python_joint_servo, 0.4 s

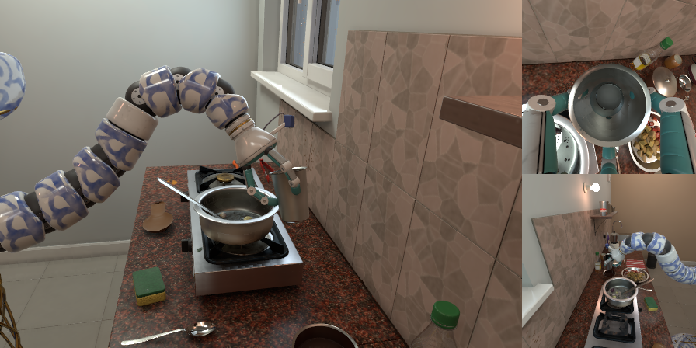R joints -57 29 -4 14 -37 -38 123, 690 486 1085, 66 11 -74, 13 -99 -3, 61, tips 0 -42 146, 33 24 146, -28 16 145. Torso joints 364. Camera 1021 -138 1403, -50 78 -37, 84 55 3
arm.servo_j([-1.002, 0.507, -0.068, 0.252, -0.652, -0.657, 2.149])
arm.gripper.move(0.061)
arm.move_thumb(0.000, -0.042, 0.146)
arm.move_index(0.033, 0.024, 0.146)
arm.move_middle(-0.028, 0.016, 0.145)
torso.move(0.364)

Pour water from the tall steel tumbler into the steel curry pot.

arm.servo_j([-0.813, 0.544, -0.011, 0.177, -0.113, -0.603, 2.170])
arm.gripper.move(0.046)
arm.move_thumb(0.000, -0.025, 0.142)
arm.move_index(0.014, 0.009, 0.139)
arm.move_middle(-0.014, 0.008, 0.140)
